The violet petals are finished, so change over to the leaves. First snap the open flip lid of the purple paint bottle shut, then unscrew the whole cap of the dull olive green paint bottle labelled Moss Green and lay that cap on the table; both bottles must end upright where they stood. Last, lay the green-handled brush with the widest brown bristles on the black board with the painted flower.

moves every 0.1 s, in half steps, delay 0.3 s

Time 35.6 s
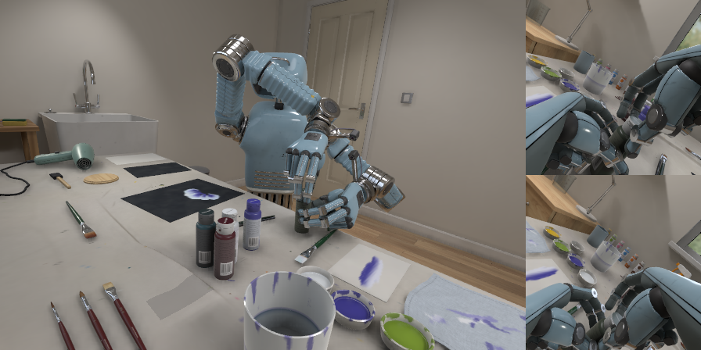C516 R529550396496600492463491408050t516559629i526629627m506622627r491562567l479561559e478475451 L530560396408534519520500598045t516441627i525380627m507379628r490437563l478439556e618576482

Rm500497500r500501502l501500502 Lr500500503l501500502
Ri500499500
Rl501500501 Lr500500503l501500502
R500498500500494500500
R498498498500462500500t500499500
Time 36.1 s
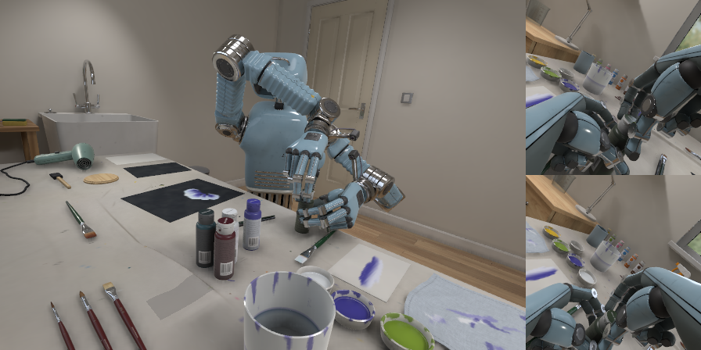C516 R529549396496600492462491408046t516558627i526621627m506621627r491563571l479561562e478475451 L530560396408534519520500598042t516440627i526381627m507381628r491437570l479439561e618576482

R496500497502428498500e389492504
R494500501502412498500
R495500503500410500500e361520513
R496502501500410500500
R496500501500414498500e395528524
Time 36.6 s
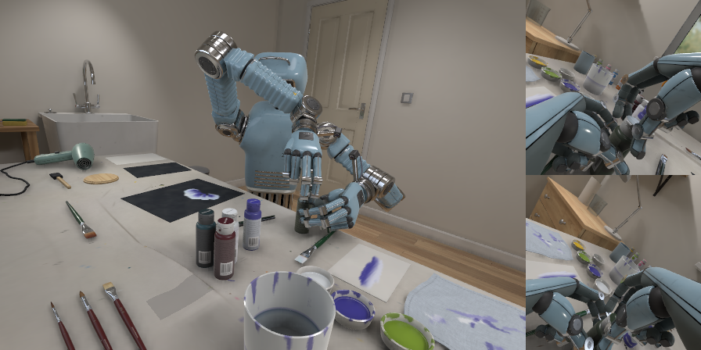C516 R529549396500600492506492401046t516558627i526621627m506621627r491563572l479561562e459474451 L530560396408534518520500598042t516440627i526381627m507381628r491437572l479439563e618576482

R496496501498438498500
R500496502498462498500
R500500500500474498500
R498498498500476498500
R498500500502476500500
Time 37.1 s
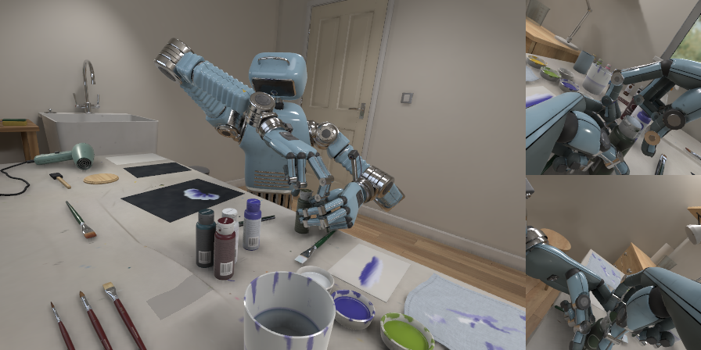C516 R528550396504600493565492425046t516558627i526621627m506621627r491563572l479561562e437479456 L530560396408534519520500598042t516440627i526381627m507381628r491437572l479439563e618576482

R500498500500478500500e513482509
R498496498498478500500
R498498500500482500500e482524490
hold
hold
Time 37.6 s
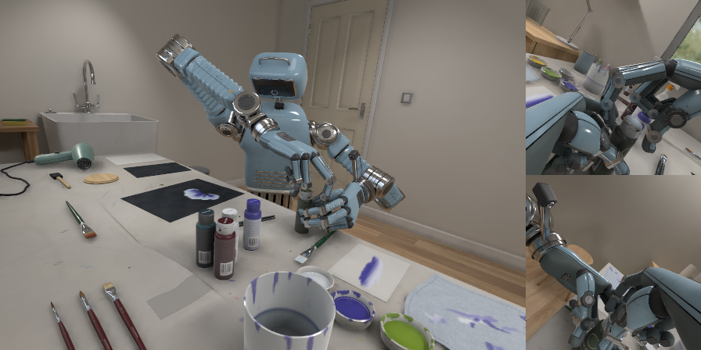C516 R528550396506600495580492441046t516558627i526621627m506621627r491563572l479561562e437478457 L530560396408534519520500598042t516440627i526381627m507381628r491437572l479439563e618576482

R500502502500500500500
hold
R500498500
hold
hold
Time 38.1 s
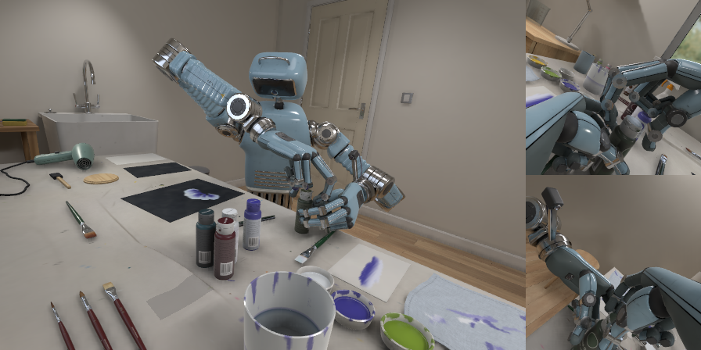C516 R528550396507600495583492444046t516558627i526621627m506621627r491563572l479561562e436479456 L530560396408534519520500598042t516440627i526381627m507381628r491437572l479439563e618576482

R500500500 L500498498t500495499i500505500m500505500
R498500498 L499498496
L499500496t500495499i500505500m500505500
Lt500501500i500505500m500500499
Lt500497500i500502500m500502499r500500499
Lt500489499i499506499m500507498r500500497l501500497
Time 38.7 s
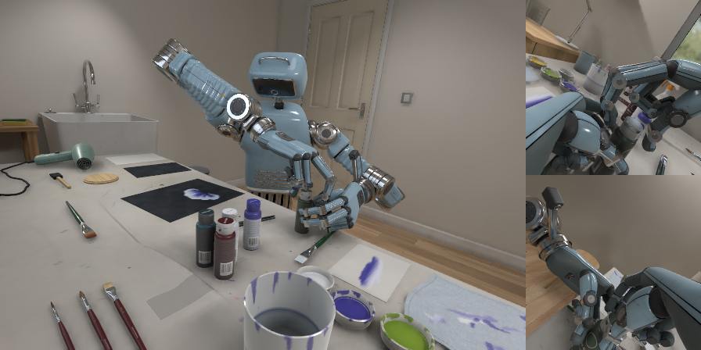C516 R528550395506600495583492444046t516558627i526621627m506621627r491563572l479561562e436480456 L530560395408534519520500598034t516435627i526385627m507385628r491437572l479439563e618576481

Lt501481497i498509498m500511498r500501496
Lt501481496i498511497m500511497r500500496l501500496
Lt501481495i499514497m499514497r500500496l501500497
Lr500500496l501500497
R500500500500502500500 Lt501482496r499500496l501500497
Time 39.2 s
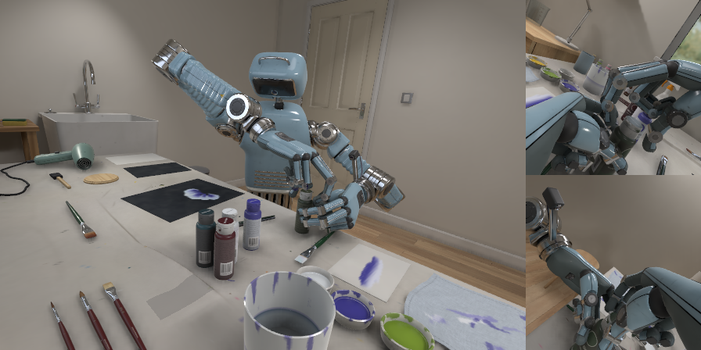C516 R528549395507600495583492444046t516558627i526621627m506621627r491563572l479561562e436480456 L530560395408534519520500598028t516431627i525387627m507386627r491438569l479439560e618576481

R503498496500510500500e529468510 Lm500514497r499500496l500500497
R501496494500516500500e556438524
R501496496500512500500e547450522 Lr500500496l500500497
hold
Lr500499497l500499497
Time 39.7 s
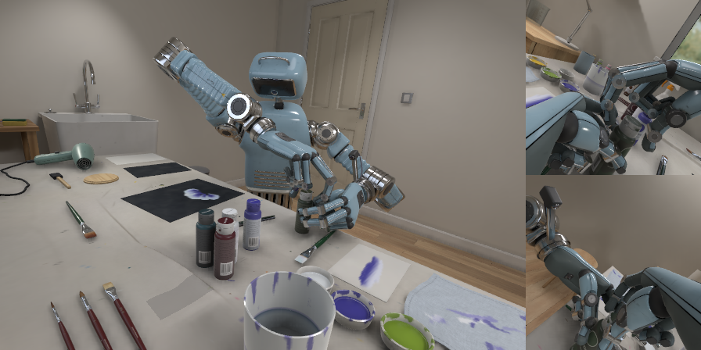C516 R529549395507600495580492440046t516558627i526621627m506621627r491563572l479561562e442473458 L530560395408534518520500598027t516431626i526387627m507387627r491438563l479438555e618576481

hold
hold
Lr499498499
Rt500505499i500495500m500495500
hold
Rt500505499i500495500m500495500
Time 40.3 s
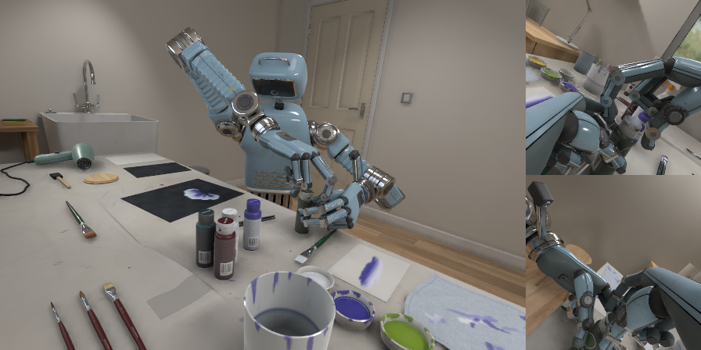C516 R528549394506600495577492437046t516558627i526621627m506621627r491563572l479561562e444471459 L530560395408534518520500598027t516430626i526387627m507386627r491437559l478437551e618576481

Rt500505499i500495500m500495500
Rt500505501i500495500m500495500
Rt500503502i500495500m500495500
Rt500498500i500495500m500495500
Rt500497499i500495500m500495500
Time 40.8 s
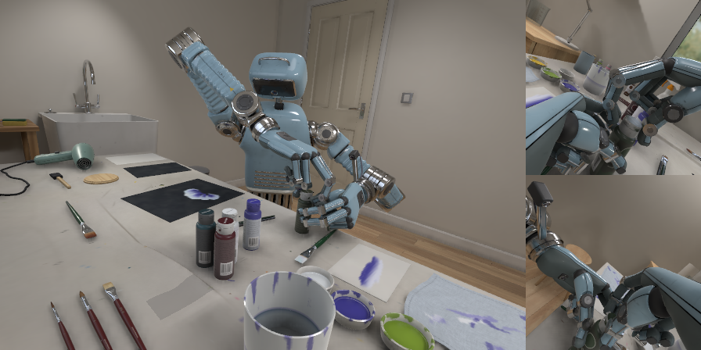C516 R528549394506600495577492437029t516567627i526613627m506613627r491563572l479561562e444471459 L530560395408534518520500598027t516430626i526387627m507386627r490436558l478437551e618576481

Ri500495500m500495500
Ri500495500m500495500
Rt500499500i500501500m500495500 Lt503482496r500499499
Rt500503500i500498500m500499500
Rt501511499i499494499m500496499r500500497l501500498
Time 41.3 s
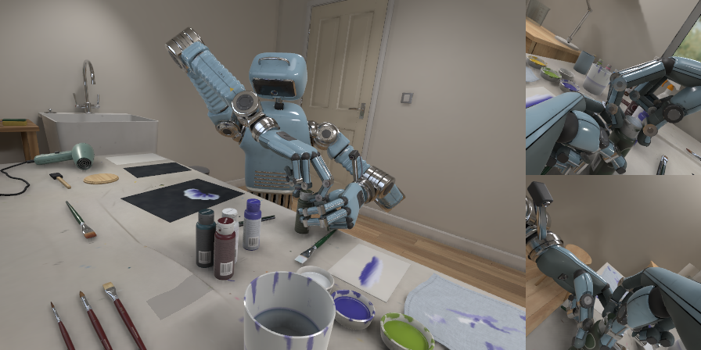C516 R529549394506600495577492437024t516565627i526606628m506606627r491563572l479561562e444471459 L530560395408534519520500598027t516430626i526387627m507386627r490436558l478437551e618576481

Rt501514498i499491498m500494498r500500496l501500496
hold
Rt501512497i498489497m500490497r500500496l501500497
R502500500498494500500r500500496l501500497
R502500500500484500500t501511497l500500497
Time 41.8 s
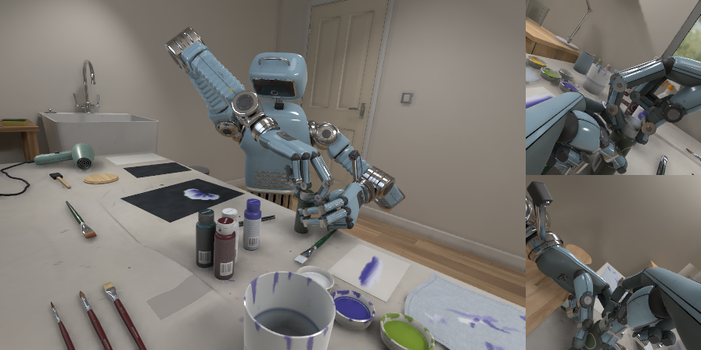C516 R528549394506600495577492437019t516569627i526606628m507605627r491563568l480561559e444471459 L530560395408534518520500598027t517431626i526387627m507387627r490436557l478437551e618576481

R498500500500476500500t501515495i498489498m499490497r499500496l500500497 L498500500
R496500501500468500500t501518495i498488498r499500496l500500497
R500498502500460500500t501514496i498490498m500492498l500500497
R498500500500456498500r500500497l500501497
R500500500500454498500t500515495i498488497r500501497l500501497 L500500500
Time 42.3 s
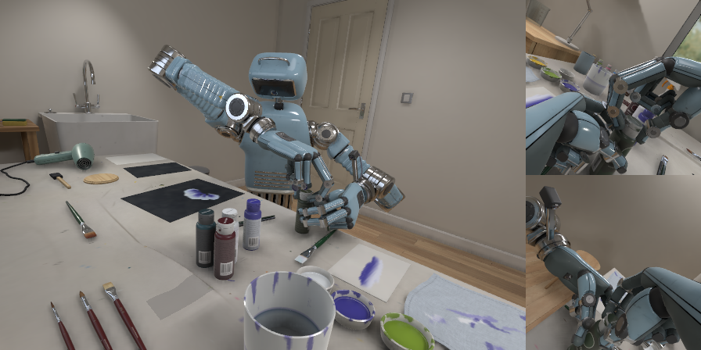C516 R528549394506600496587492451017t516569628i526604627m506602627r491562563l479562554e431489452 L530560395408534518520500598027t517431626i526387627m507387627r490436557l478437551e618576481

R502500500500452500500t500517494i498487496m500492497
R502500500498450500500t499518494i498486496m500492497r499502499
R502498502498466498500r499502499
R502498502500486498500
Rt500516495i498488497m499493498r499502499
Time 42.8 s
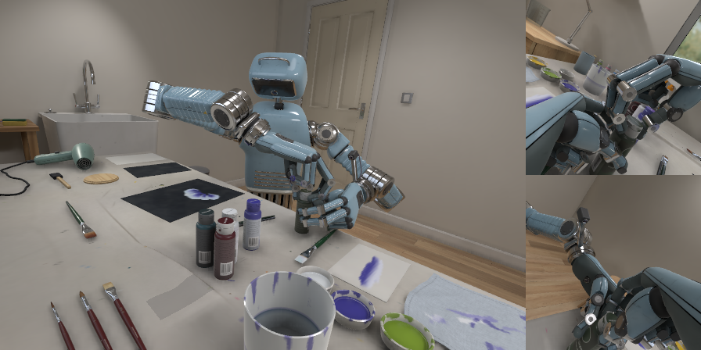C516 R528549394508600499599492492017t518570628i526605628m507601627r491563559l478563551e432509443 L529560395408534518519500598027t517431626i526388627m507387627r490436557l478437551e618576482

Rt501518494i498487497m499491498
R500500502500498500500i498488497m499492497
R500500500500476502500t502514495i498490498m500493498e530508484
R500498498498446502500t502512496i498491498m500494499
R500498498498434500500t502513495m500494498e601542455
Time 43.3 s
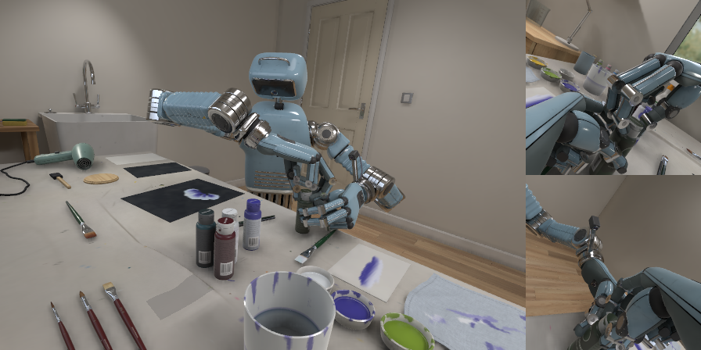C516 R528549394509600500600491499016t515570628i526604627m506602627r490564558l478563551e434511442 L530560395408534518520500598027t517431626i526388627m507387627r490436557l478437551e618576481

R500498500500438500500t502515495i498489497m500493498
R500500500502452500500t502517495i497487497m500491497
R500500500500468502500t502518494
R498498500500476502500
R500500498500478502500t501515495i498488497m500493498
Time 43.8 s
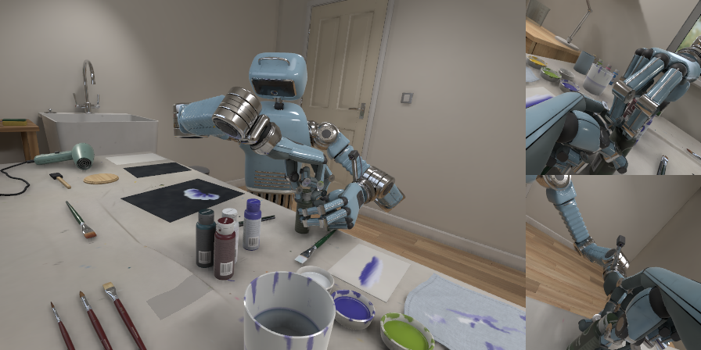C516 R529549394508600504587491548017t516570628i526604628m506602627r490565558l478563551e459518433 L530560395408534518519500598027t517431626i526387627m507387627r490436557l478437551e618576481

R502500502500482502500t501513495i498489497m500494498
Rt501515495i498488497m500493498e560492508
R498498502t502517494i498487496m500491497
Rt501514495i498489497m500493498
Rt501512496i498490498m500494499
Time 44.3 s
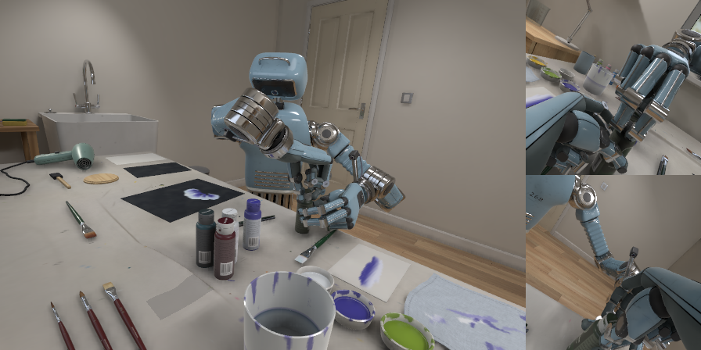C516 R529549394507600506578491562017t516570628i526605628m507602627r490565558l478563551e482516433 L530560395408534518520500598027t517431626i526387627m507387627r490436557l478437551e618576481

Rt501507499i499495499m500497499
Rt500501500i500499500m500499500
Rt500499500i500502500m500502500l500500501
Rt500497500i500504500m500504500l500500501
Rt500495500i500509500m500510500r500500502l500500502
